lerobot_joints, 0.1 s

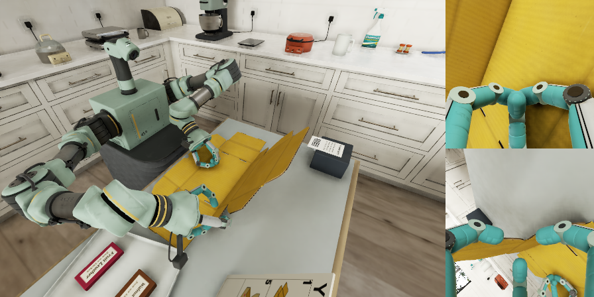R joints 107 48 -90 66 -76 79 -7, 655 -261 107, 42 64 -64, -89 14 -43, 40, tips 0 -28 133, 24 14 132, -24 14 133. L joints 116 10 -103 125 -157 99 -39, 502 -48 24, 79 -18 -59, -46 -80 -38, 0, tips 0 5 131, 5 -7 133, 8 1 121. Torso joints 76. Base. Camera 812 -484 555, -41 64 -64, 84 54 -1
{"right_j1.pos": 107.2, "right_j2.pos": 48.2, "right_j3.pos": -89.8, "right_j4.pos": 66.2, "right_j5.pos": -75.9, "right_j6.pos": 79.0, "right_j7.pos": -7.3, "right_grip.pos": 28, "right_thumb_x.pos": 0.0, "right_thumb_y.pos": -28.3, "right_thumb_z.pos": 132.7, "right_index_x.pos": 24.2, "right_index_y.pos": 14.3, "right_index_z.pos": 132.4, "right_middle_x.pos": -24.2, "right_middle_y.pos": 14.2, "right_middle_z.pos": 132.7, "left_j1.pos": 115.9, "left_j2.pos": 10.3, "left_j3.pos": -103.1, "left_j4.pos": 124.9, "left_j5.pos": -157.4, "left_j6.pos": 99.4, "left_j7.pos": -38.7, "left_grip.pos": 0, "left_thumb_x.pos": 0.0, "left_thumb_y.pos": 5.4, "left_thumb_z.pos": 131.3, "left_index_x.pos": 4.6, "left_index_y.pos": -7.4, "left_index_z.pos": 133.3, "left_middle_x.pos": 8.2, "left_middle_y.pos": 1.3, "left_middle_z.pos": 120.5, "t1.pos": 76.2, "forward.pos": 0.0, "left.pos": 0.0, "turn_left.pos": 0.0}

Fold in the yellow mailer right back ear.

{"right_j1.pos": 106.7, "right_j2.pos": 48.0, "right_j3.pos": -89.7, "right_j4.pos": 65.5, "right_j5.pos": -76.2, "right_j6.pos": 80.3, "right_j7.pos": -14.7, "right_grip.pos": 28, "right_thumb_x.pos": 0.0, "right_thumb_y.pos": -28.2, "right_thumb_z.pos": 132.6, "right_index_x.pos": 24.2, "right_index_y.pos": 14.1, "right_index_z.pos": 132.8, "right_middle_x.pos": -23.7, "right_middle_y.pos": 14.1, "right_middle_z.pos": 132.8, "left_j1.pos": 115.4, "left_j2.pos": 9.2, "left_j3.pos": -104.9, "left_j4.pos": 124.5, "left_j5.pos": -158.6, "left_j6.pos": 100.0, "left_j7.pos": -38.4, "left_grip.pos": 0, "left_thumb_x.pos": 0.0, "left_thumb_y.pos": 7.3, "left_thumb_z.pos": 131.3, "left_index_x.pos": 0.0, "left_index_y.pos": -3.4, "left_index_z.pos": 129.0, "left_middle_x.pos": -0.8, "left_middle_y.pos": -2.3, "left_middle_z.pos": 130.7, "t1.pos": 75.8, "forward.pos": 0.0, "left.pos": 0.1, "turn_left.pos": 0.0}
